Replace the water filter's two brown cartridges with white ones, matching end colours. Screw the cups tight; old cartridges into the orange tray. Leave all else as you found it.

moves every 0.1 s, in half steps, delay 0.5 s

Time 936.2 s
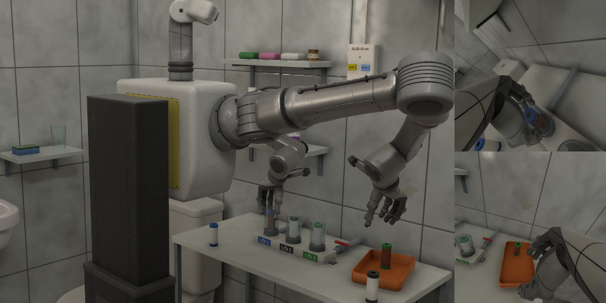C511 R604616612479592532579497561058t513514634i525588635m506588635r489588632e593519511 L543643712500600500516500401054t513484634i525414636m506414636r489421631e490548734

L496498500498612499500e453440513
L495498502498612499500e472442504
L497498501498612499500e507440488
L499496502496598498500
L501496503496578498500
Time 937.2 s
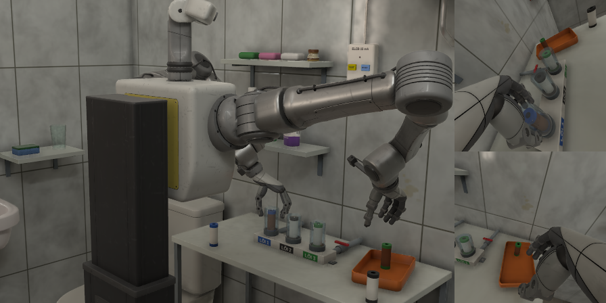C511 R604616612479592532579497561058t513514634i525588635m506588635r489588632e593519511 L543644711500600500402500518056t513485634i525413635m506413635r489413631e476522739

Lt501496500i500505500m500504500r500505500
Lt501492500i500508500m500508500r500508500
Lt502490500i500510500m500510500r500510500
L498498499500498500500t500497500i499500500m500499500r500504500
L498498499500494500500t500491499i499501500m500498500
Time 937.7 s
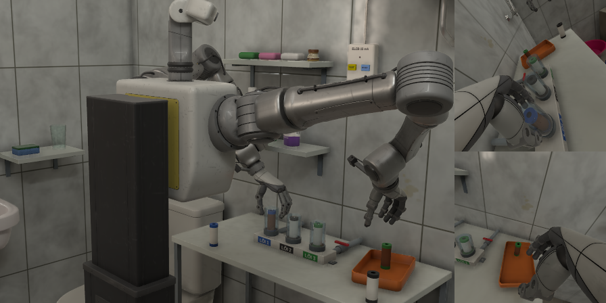C511 R604616612479592532579497561058t513514634i525588635m506588635r489588632e593519511 L543643712500600500408500539056t513485634i525413635m506413635r489413631e482518735

L498500499500472500500t501484497i499505499m500501499
L499500497500444500500t501480496i499508499m500504499
L498500495500416500500t502478495i499511498m500507498
L497498497500398500500t502478495r500503500e424610544
L498496499501388498500t502478495
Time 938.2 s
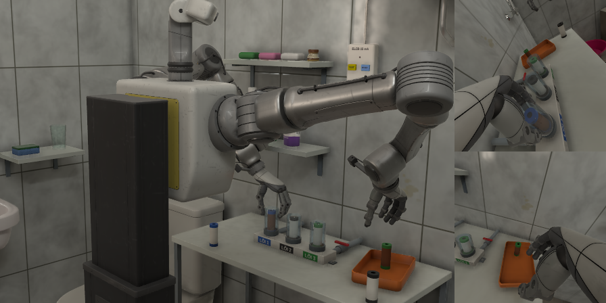C511 R604616612479592532579497561058t513514634i525588635m506588635r489588632e593519511 L543643712500600500408500538046t513481634i525420635m506420636r489422631e482517735

L501498498501384498500t501479496i499511498e520584499
L501496498501384498500t501479496
L501496498503386499500t501479496
L501496498502386501500t501479495
L501494498502384501500t501479495
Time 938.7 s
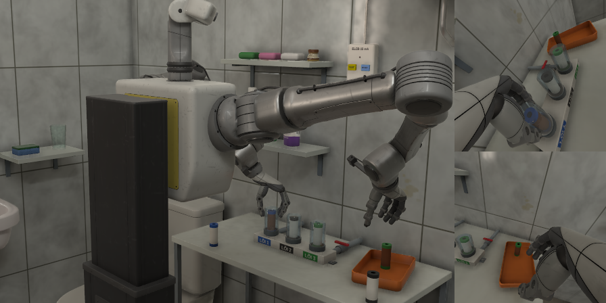C511 R604616612479592532579497561058t513514634i525588635m506588635r489588632e593519511 L543643712499600500401499483044t514480634i525419635m506420635r489421631e467532744

L501494498502384501500t501479495
L500494500502388501500t501479495e566524460
L500492500502404501500t501479496e562490465
L500492500502426501500t501479496e553472470
L500492500500458500500t501479496e531478482
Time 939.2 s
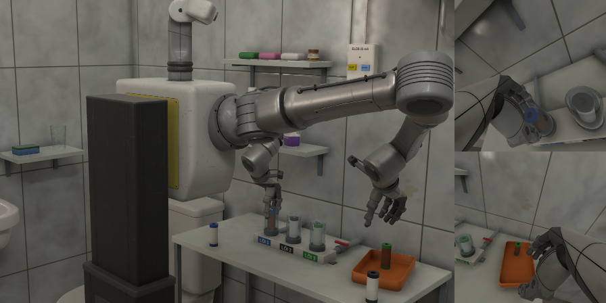C511 R604616612479592532579497561058t513514634i525588635m506588635r489588632e593519511 L543643712500600499474499404044t514480634i525420635m506420635r489424631e481554738

L499492502500484500500t501480496i499512498
L499492502t501480496m500506499
Lt501480496
Lt501485497i499509498m500505499
L499496502t500495499i500503499m500502499
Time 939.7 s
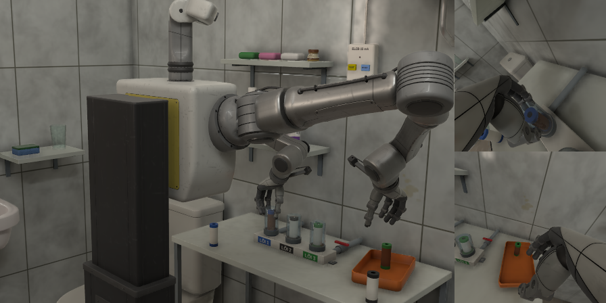C511 R604616612479592532579497561058t513514634i525588635m506588635r489588632e593519511 L543643712500600500550500414044t514479634i525419635m506420635r489424631e493555731

L499498502t500501500i500499500m500500499
L499498502m500499500r500499500
L500498500501506498500t500501500i500499500m500499500r500498500
L500498500500528500500i500499500m500499500
L497500501500556500500t500503500i500497500m500497500r500496500
L496498500500584500500t499505500i500495500m500494500r500493500
L496498498500602500500t499505500i500496500m501495500r500491500
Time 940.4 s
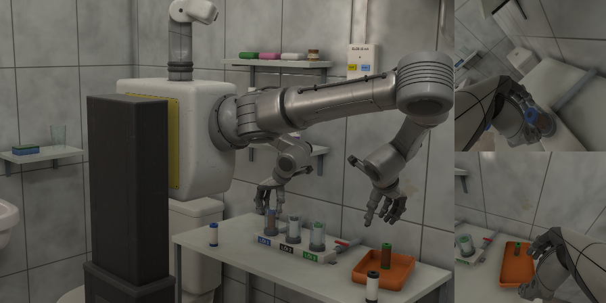C511 R604616612479592532579497561058t513514634i525588635m506588635r489588632e593519511 L543643712500600500556500417046t513481634i525418635m506419635r489424631e494554731

L496496500500610500500t500503500i500498500m501498500
L496498500498612499500t500501500
L496498500499612497500t500499500m500501500
L498498499499612497500
L498498499498614499500e444446520
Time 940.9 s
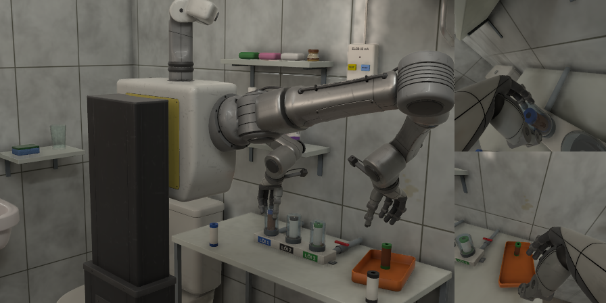C511 R604616612479592532579497561058t513514634i525588635m506588635r489588632e593519511 L543643712500600500512500401054t513484634i525414635m506414635r489418632e492549733

L496498500498614499500
L496498500498612499500e475446503
L496498500498608499500e510448487
L498496504498594499500
L500494504497572497500
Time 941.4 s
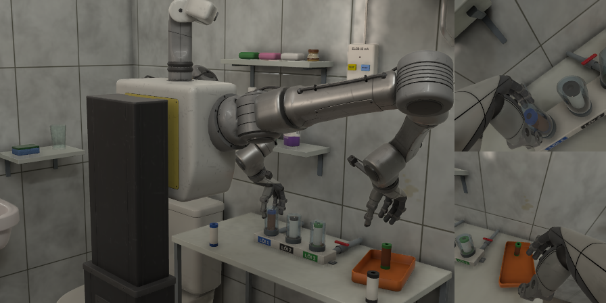C511 R604616612479592532579497561058t513514634i525588635m506588635r489588632e593519511 L543643712500600500421500438056t513485634i525413635m507413635r489413631e479535740

L501496503498542499500
hold
hold
hold
L497498501t500498500i500502500m500502500r500502500
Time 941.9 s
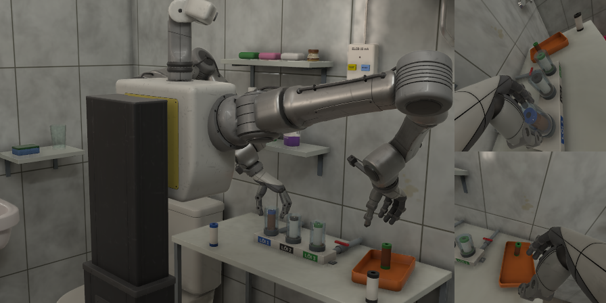C511 R604616612479592532579497561058t513514634i525588635m506588635r489588632e593519511 L543643712500600501404500528056t513485634i525413635m507413635r489413631e477521739

Lt501495500i500505500m500505500r500505500
L498498499500498500500t501492500i500509500m500508500r500509500
Lt502490500i500510500r500505500
Lt500496499i499501500m500499500r500504500
L498498499500494500500t501489498i499503499m500500499
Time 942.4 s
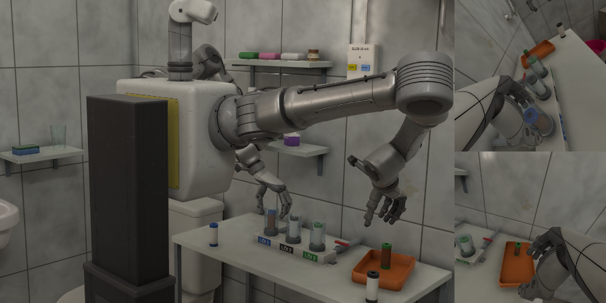C511 R604616612479592532579497561058t513514634i525588635m506588635r489588632e593519511 L543643712500600500408500539056t513485634i525413635m507413635r489413631e482517735

L498500499500472500500t501481496i499507498m500503498
L499500497500444500500t501481496i499508498m500504499
L499500497500416500500t502478495i499510498m500506499r500501500
L498498499500396500500t502478496r500503500
L498496499501388498500t501478496i499509499m500504500
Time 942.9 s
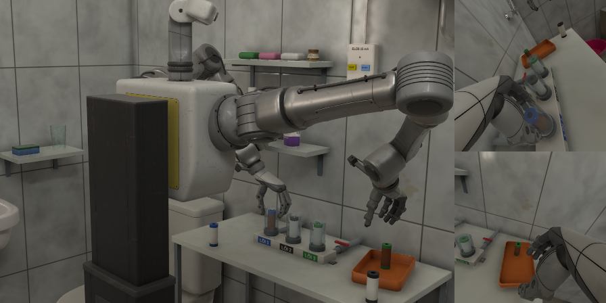C511 R604616612479592532579497561058t513514634i525588635m506588635r489588632e593519511 L543643712500600500407500538046t513481634i525419636m507418635r489420632e482517735

L499496497501386498500t501479496m500505499
L501496498501384498500t501479496e553572481
L503496499503384499500t501480496i499511498
L503496499503386499500t501480496
L500494500502386501500t501479495i499510498
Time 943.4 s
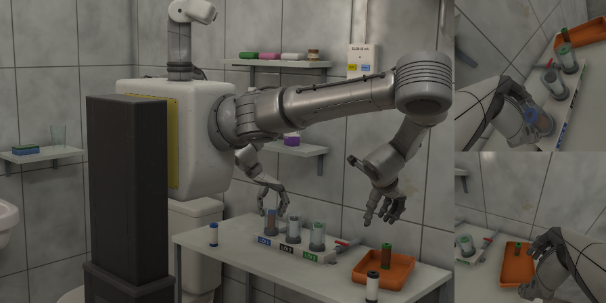C511 R604616612479592532579497561058t513514634i525588635m506588635r489588632e593519511 L543643712499600500404499473044t514480634i525420635m507419635r489423631e467532744

L500494500502384501500t501479495
L500494500502388501500t501479496e567530458
L500492500502404501500t501479496e562490465
L500492500502426501500t501479496e556472469
L500492500500456500500t501480496e534476481
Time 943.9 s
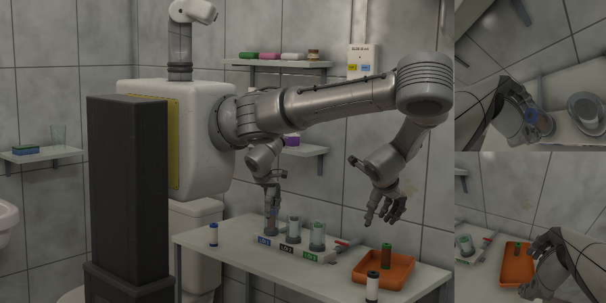C511 R604616612479592532579497561058t513514634i525588635m506588635r489588632e593519511 L543643712500600499474499403044t514480634i525420635m506419635r489424631e477551741

Lt500480496e511490494
Lt500481496i499512498m500507498
Lt500481496
Lt500485497i499509499m500505499
L499496502t500495500i500503500m500502500
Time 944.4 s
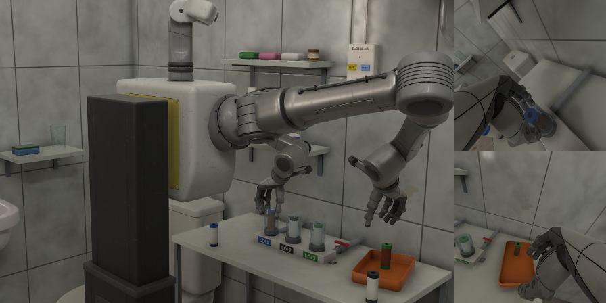C511 R604616612479592532579497561058t513514634i525588635m506588635r489588632e593519511 L543643712500600500554500416044t514479634i525419635m506419635r489424631e492556732

L499500502t500501500i500499500m500499500
Lr500499500
L499500502501506498500i500499500m500499500r500498500
L499500502500530500500t500501500i500499500m500499500
L497498501500556500500t500502500i500497500m500497500r500496500
L496498498500584500500t499506500i500495500m500495500r500493500
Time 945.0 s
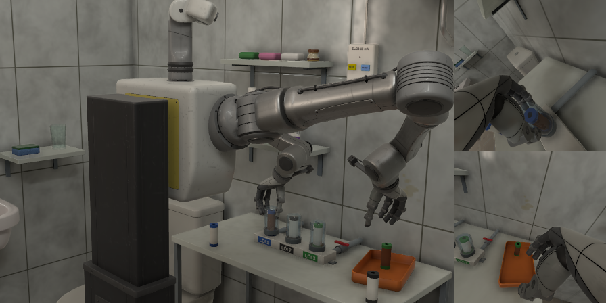C511 R604616612479592532579497561058t513514634i525588635m506588635r489588632e593519511 L543643712500600500556500417045t514480634i525418636m506418635r489424631e494555731

L496498498501602498500i500497500r500491500
L496496500501610498500t500503500m500499500
L496496500500612500500
L496498500500614500500t500499500
L496498498498614499500
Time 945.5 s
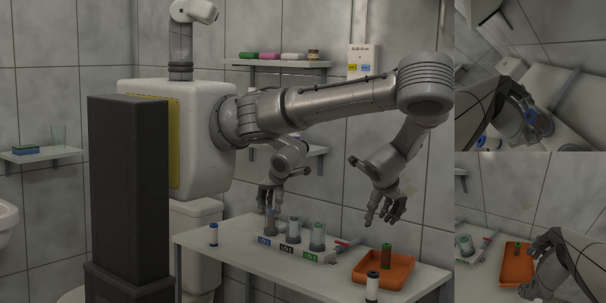C511 R604617612479592532579497561058t513514634i525588635m506588635r489588632e593519511 L544643712500600500531500405051t513482634i525416636m506415635r489421632e493552732

L496498500498612499500e439446523
L497496501498612499500
L496498500498612499500e475444503
L498498499498610499500
L499498502497594497500
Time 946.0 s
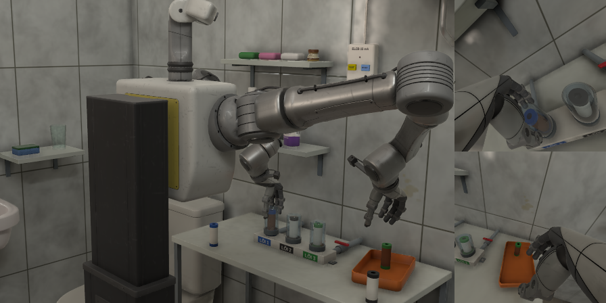C511 R604616612479592532579497561058t513514634i525588635m506588635r489588632e593519511 L543643712499600500428500431056t513486634i525413636m506413635r489413632e478536741

L500496504496572498500
L498496504497540501500
L499496502499514502500
L496498500500502500500
L497498501
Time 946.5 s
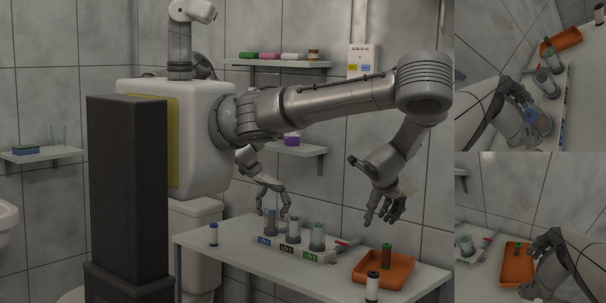C511 R604616612479592532579497561058t513514634i525588635m506588635r489588632e593519511 L543643712500600501401500514056t513485634i525413636m506413635r489413632e474524741

hold
hold
hold
Lt501497500i500504500m500504500r500504500
L496498498500498500500t501493500i500507500m500507500r500507500
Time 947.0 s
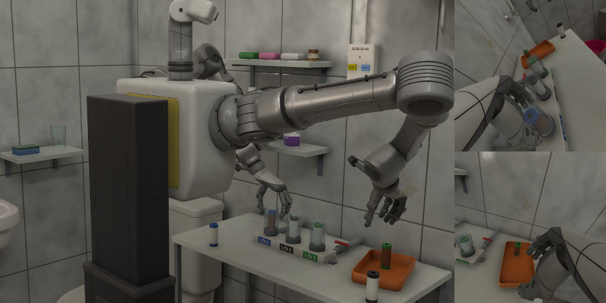C511 R604616612479592532579497561058t513514634i525588635m506588635r489588632e593519511 L543643712500600500408500539056t513485634i525413636m506413635r489413632e482517735

Lt502490500i500510500m500510500r500510500
Lt501495500i500506500m500505500r500505500
Lt500499500i500501500m500501500r500506500
L498500499500494500500t500492499i499505499m500502499
L498500499501472498500t501483497i499509498m500504498
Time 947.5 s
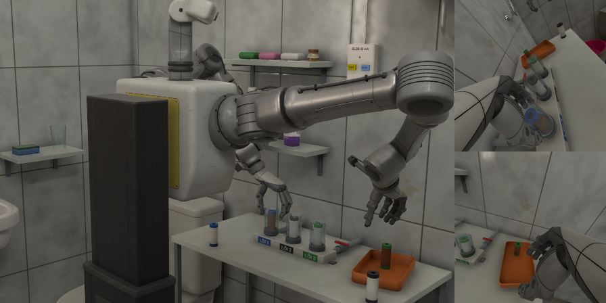C511 R604616612479592532579497561058t513514634i525588635m506588635r489588632e593519511 L543643712500600500408500539053t513484634i525415636m506415635r489415632e482517735

L498500499501444498500t502478495i499511497m500505498
L498500499500416500500t502478495i499510498
L498498499500398500500t502477495i499511498m500506499r500502500
L497498501500388500500t502477495
L498498499501384498500t502478496e516586498
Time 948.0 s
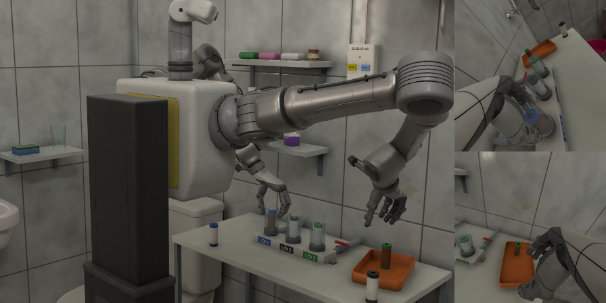C511 R604616612479592532579497561058t513514634i525588635m506588635r489588632e593519511 L543643712500600500406500535045t513482635i525421636m506420635r489425632e482517735

L501496498501384498500t502479496i498513498
L501496498503386499500t502479496
L501496498502386501500t502479495
L500496500502386501500t502478495
L500494500500386500500t502478495
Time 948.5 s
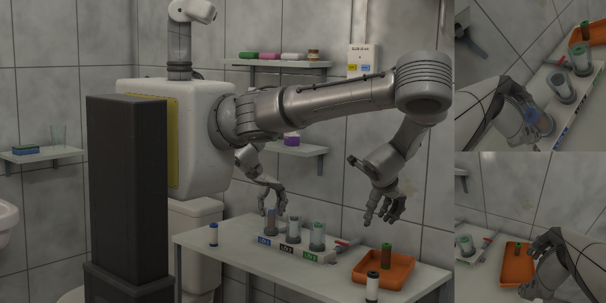C511 R604616612479592532579497561058t513514634i525588635m506588635r489588632e593519511 L543643712499600499411499454043t514480634i526421635m507420635r489427632e467537745

L499494497500388500500t502478495i499512497e559538461
L499494497502404501500t502478495e560500464
L501492498502426501500t502478495e553476470
L500492500500458500500t502479496m500507498e531482482
L500492500500484500500t501479496
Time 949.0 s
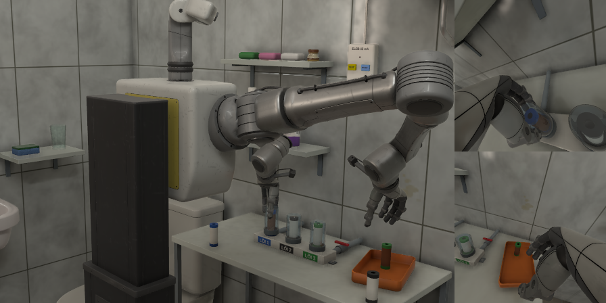C511 R604616612479592532579497561058t513514634i525588635m506588635r489588632e593519511 L543643712500600500495500400043t513480634i525421636m506421635r489427632e482553738

Lt501479496i498513497
Lt501479496
Lt501484497i498510498m500506498
L500496500t500495499i500503499m500502499
L500500500t500501500i501500500m500499500
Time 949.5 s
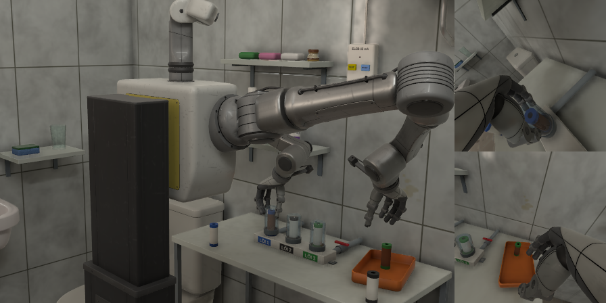C511 R604616612479592532579497561058t513514634i525588635m506588635r489588632e592519511 L543642712500600500556500417043t514480634i526420636m506420636r489427632e494555731

Li501500500r500499500
L498500499500506500500t500501500i500499500r500498500
L498500499500528500500t500501500m500499500
L497498501498556499500t500503500i500497500m500497500r500496500
L497498501499584497500t499505500i499494500m500493500r500492500
L496498498501604498500i499495500m500495500r500489500
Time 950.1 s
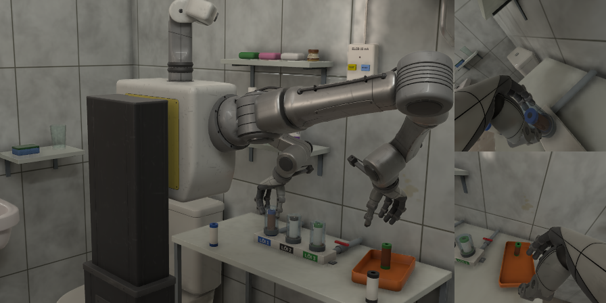C511 R604616612479592532579497561058t513514634i525588635m506588635r489588632e592519511 L543643712500600500556500417046t513481634i526419636m506418636r489427632e494555731

L496498498500612500500t500502500m500498500r500490500
L496498500500612500500
L496498500500612500500
L496498498498614499500
L496498500498614499500e439444523
